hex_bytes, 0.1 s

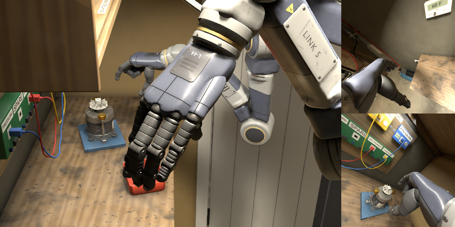R -124 611 1291, -47 87 13, -84 -49 25, 47, tips 15 4 124, 15 89 125, 7 43 74, -10 40 66, -21 39 59. L -6 326 495, -8 100 6, 66 1 75, 96, tips 15 12 123, 21 -106 124, 4 -106 125, -13 -107 122, -28 -104 102. Base. Camera 1678, 0 48 88, 100 0 0

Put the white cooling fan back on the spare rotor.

7FD7F87FE800800800837800800800800800800800800800800800800800800800800800800800800800000800800800800800800800800800800800800800800800800800800
